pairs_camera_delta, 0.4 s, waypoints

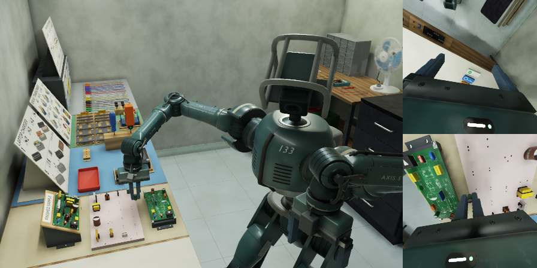R -252 236 1376, -1 91 42, -96 11 -27, 11. L 236 251 755, 0 90 43, 56 36 -75, 110. Base. Camera 865, 0 -90 -43

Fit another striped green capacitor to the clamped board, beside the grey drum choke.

R: position x=+51 y=-24 z=+58 rotation rx=+0.3 ry=+0.2 rz=-0.3 grip=-5 | L: position x=+0 y=+0 z=+0 | base forward=+0 left=+0 turn_left=+0.0
